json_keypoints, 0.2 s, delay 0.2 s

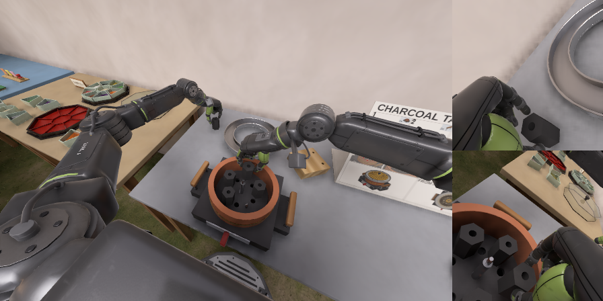R 380 75 131, -4 6 -100, 0 100 6, 18, tips 15 23 125, 15 69 126, 7 44 65, -10 42 58, -22 41 53. L 648 323 60, 5 -2 -100, -93 36 -6, 28, tips 15 -17 125, 15 -76 126, 6 -44 74, -10 -40 66, -22 -39 59. Base. Head 23 48. Camera 97 32 516, 61 26 -75, 39 -92 0
{"right": {"points": [385.0, 66.8, 251.1, 379.9, 55.6, 130.2, 379.9, 93.5, 132.7], "thumb": [14.8, 23.4, 124.5], "index": [14.9, 68.7, 125.6], "middle": [6.6, 44.2, 65.4], "ring": [-10.3, 42.0, 58.2], "little": [-21.8, 40.9, 52.7]}, "left": {"points": [641.8, 325.9, 179.6, 625.9, 331.8, 58.4, 670.5, 314.7, 61.2], "thumb": [14.6, -16.9, 124.6], "index": [14.8, -75.8, 125.9], "middle": [6.0, -43.6, 73.8], "ring": [-9.8, -40.4, 66.1], "little": [-21.5, -39.4, 59.4]}, "base": [0.0, 0.0, 0.000], "head": [0.397, 0.839]}

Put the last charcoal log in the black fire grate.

{"right": {"points": [384.9, 66.1, 231.0, 379.8, 62.5, 110.6, 379.8, 85.2, 112.1], "thumb": [15.8, 33.0, 122.8], "index": [16.0, 61.2, 123.9], "middle": [6.6, 43.7, 68.4], "ring": [-10.3, 41.0, 61.2], "little": [-20.7, 39.9, 55.3]}, "left": {"points": [642.3, 325.7, 172.3, 631.0, 330.0, 51.4, 666.6, 316.2, 53.6], "thumb": [14.8, -22.9, 124.4], "index": [15.0, -68.6, 125.7], "middle": [5.9, -43.6, 73.5], "ring": [-9.8, -39.4, 66.1], "little": [-21.3, -39.5, 59.4]}, "base": [0.1, 0.2, 0.000], "head": [0.395, 0.839]}
